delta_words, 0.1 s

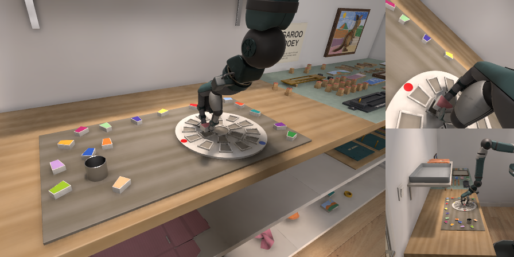R 48 270 525, -4 100 0, -51 -2 86, 7, tips 15 31 124, 16 63 125, 6 45 67. Base. Camera 318, 2 48 88, 100 -4 0

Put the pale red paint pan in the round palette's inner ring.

R down 6 ccw 1 close 7t501505499i500496499m500500500 B500500500
